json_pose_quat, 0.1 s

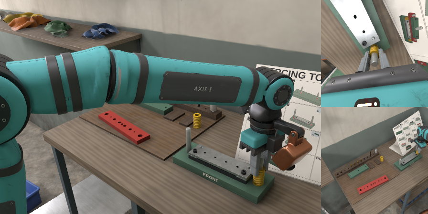R 537 -445 74, 0 0 -100, 84 -55 0, 25. Base. Camera -111 -486 572, 81 39 -45, 40 -91 -6
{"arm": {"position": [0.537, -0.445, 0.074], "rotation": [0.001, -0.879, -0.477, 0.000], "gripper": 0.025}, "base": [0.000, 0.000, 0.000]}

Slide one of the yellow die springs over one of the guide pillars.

{"arm": {"position": [0.538, -0.444, 0.073], "rotation": [0.002, -0.879, -0.477, 0.000], "gripper": 0.040}}
